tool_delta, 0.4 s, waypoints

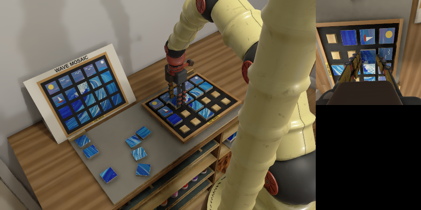R 41 863 907, 1 100 0, -62 0 78, 50. Base. Camera 940, -3 70 71, 100 5 0

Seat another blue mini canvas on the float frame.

R499500519500500500495 B500500500
